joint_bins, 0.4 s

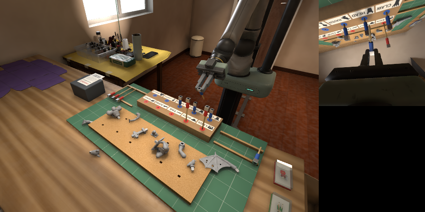R joints -15 13 -20 136 -7 -32 17, 578 -36 155, 89 -5 -45, 12 98 13, 13. Torso joints 448. Base. Camera 1122 138 491, -66 -44 -61, -56 83 0

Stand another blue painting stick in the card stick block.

157 158 118 141 106 29 133 1 128 128 128 128
